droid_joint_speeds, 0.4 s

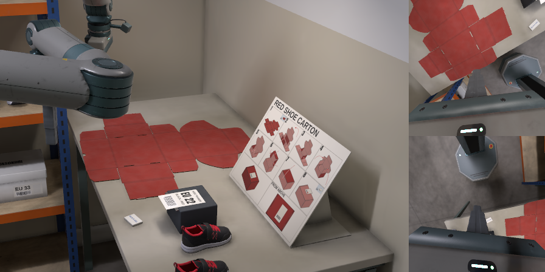R joints 80 13 -88 125 85 -99 132, 397 -3 293, -3 -8 -100, 34 94 -9, 0. L joints 117 -19 138 107 71 43 -91, 579 377 291, 3 8 -100, -35 -93 -9, 0. Torso joints 885. Base. Camera 365 -1335 898, 28 87 -42, 96 -29 3

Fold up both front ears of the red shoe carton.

[0.00, 0.00, 0.00, -0.04, 0.00, 0.00, -0.04, 1.00, -0.03, 0.01, -0.01, -0.05, -0.02, 0.02, 0.03, 1.00, 0.000, 0.061, 0.025, 0.094]
